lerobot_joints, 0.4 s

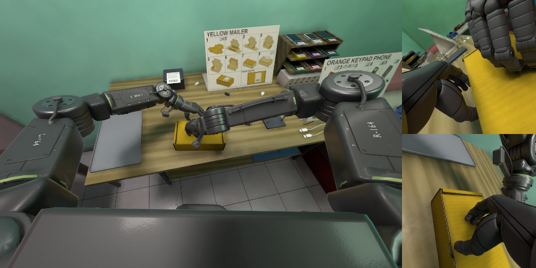R joints 89 26 -109 120 46 -54 66, 416 34 76, -2 -3 -100, 70 71 -3, 40, tips 13 13 105, 17 65 105, 4 66 105, -11 66 102, -23 68 92. L joints 76 32 -99 76 -45 45 112, 524 28 48, -11 -25 -96, -7 97 -24, 40, tips 13 -13 104, 17 -66 106, 4 -66 105, -10 -66 102, -23 -68 92. Torso joints 700. Base. Head 1 57. Camera 124 1 557, 54 1 -84, 1 -100 0
{"right_j1.pos": 89.1, "right_j2.pos": 25.5, "right_j3.pos": -109.5, "right_j4.pos": 119.8, "right_j5.pos": 45.7, "right_j6.pos": -54.5, "right_j7.pos": 65.6, "right_grip.pos": 49, "right_thumb_x.pos": 12.6, "right_thumb_y.pos": 12.8, "right_thumb_z.pos": 104.5, "right_index_x.pos": 17.5, "right_index_y.pos": 64.5, "right_index_z.pos": 105.4, "right_middle_x.pos": 3.7, "right_middle_y.pos": 66.1, "right_middle_z.pos": 105.0, "right_ring_x.pos": -10.6, "right_ring_y.pos": 66.1, "right_ring_z.pos": 101.6, "right_little_x.pos": -22.9, "right_little_y.pos": 67.8, "right_little_z.pos": 91.6, "left_j1.pos": 76.3, "left_j2.pos": 31.7, "left_j3.pos": -99.1, "left_j4.pos": 76.4, "left_j5.pos": -44.7, "left_j6.pos": 44.8, "left_j7.pos": 112.3, "left_grip.pos": 50, "left_thumb_x.pos": 12.6, "left_thumb_y.pos": -13.1, "left_thumb_z.pos": 104.1, "left_index_x.pos": 17.1, "left_index_y.pos": -65.8, "left_index_z.pos": 105.6, "left_middle_x.pos": 3.5, "left_middle_y.pos": -65.8, "left_middle_z.pos": 105.4, "left_ring_x.pos": -10.3, "left_ring_y.pos": -66.2, "left_ring_z.pos": 102.0, "left_little_x.pos": -22.6, "left_little_y.pos": -68.1, "left_little_z.pos": 91.7, "t1.pos": 700.3, "forward.pos": 0.0, "left.pos": 0.0, "turn_left.pos": 0.0, "pan.pos": 0.8, "tilt.pos": 57.1}

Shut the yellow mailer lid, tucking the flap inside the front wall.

{"right_j1.pos": 94.0, "right_j2.pos": 31.7, "right_j3.pos": -108.5, "right_j4.pos": 123.9, "right_j5.pos": 52.9, "right_j6.pos": -51.9, "right_j7.pos": 58.4, "right_grip.pos": 50, "right_thumb_x.pos": 12.8, "right_thumb_y.pos": 12.7, "right_thumb_z.pos": 104.5, "right_index_x.pos": 16.5, "right_index_y.pos": 64.5, "right_index_z.pos": 105.4, "right_middle_x.pos": 3.7, "right_middle_y.pos": 67.1, "right_middle_z.pos": 107.0, "right_ring_x.pos": -10.6, "right_ring_y.pos": 66.2, "right_ring_z.pos": 101.6, "right_little_x.pos": -22.9, "right_little_y.pos": 68.2, "right_little_z.pos": 91.7, "left_j1.pos": 80.1, "left_j2.pos": 35.7, "left_j3.pos": -97.8, "left_j4.pos": 76.9, "left_j5.pos": -43.2, "left_j6.pos": 50.3, "left_j7.pos": 112.4, "left_grip.pos": 36, "left_thumb_x.pos": 12.6, "left_thumb_y.pos": -18.1, "left_thumb_z.pos": 105.1, "left_index_x.pos": 18.1, "left_index_y.pos": -59.9, "left_index_z.pos": 105.6, "left_middle_x.pos": 3.5, "left_middle_y.pos": -60.8, "left_middle_z.pos": 105.4, "left_ring_x.pos": -10.3, "left_ring_y.pos": -61.2, "left_ring_z.pos": 102.0, "left_little_x.pos": -22.6, "left_little_y.pos": -63.1, "left_little_z.pos": 91.7, "t1.pos": 700.4, "forward.pos": 0.1, "left.pos": -0.1, "turn_left.pos": 0.0, "pan.pos": 0.7, "tilt.pos": 57.1}
